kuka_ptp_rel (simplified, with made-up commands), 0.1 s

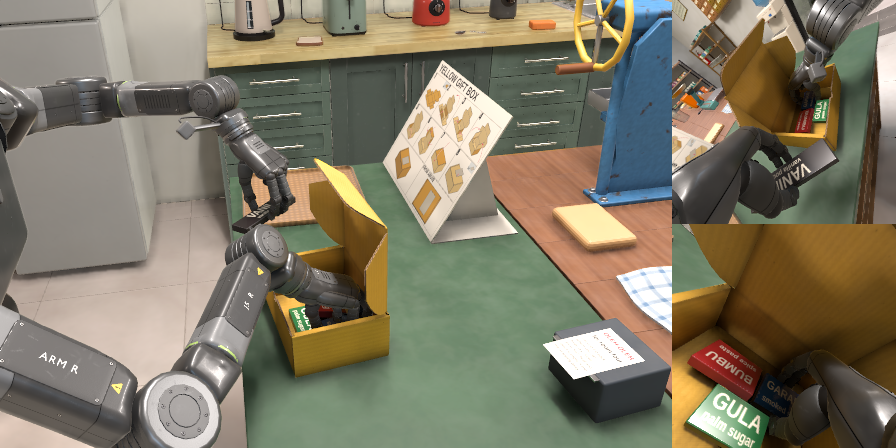R joints 49 10 -68 88 9 -78 63, 526 35 21, 12 1 -99, 99 8 12, 44, tips 15 17 124, 24 76 126, 6 76 126, -10 43 56, -22 41 51. L joints 51 68 -50 112 83 -61 -8, 440 272 138, 0 0 -100, -71 70 0, 31, tips 15 -23 124, 24 -69 125, 5 -69 125, -10 -43 56, -22 -42 51. Torso joints 346. Base. Camera 348 -781 688, 18 85 -49, 97 -23 -3

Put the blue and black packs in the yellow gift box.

R: GRIP(47.0)
R: SET_thumb({thumb_x -0.8, thumb_y -1.6, thumb_z 0.0})
R: SET_index({index_x 0.1, index_y 1.2, index_z 0.1})
R: SET_middle({middle_x 0.1, middle_y 1.8, middle_z 0.3})
L: GRIP(16.4)
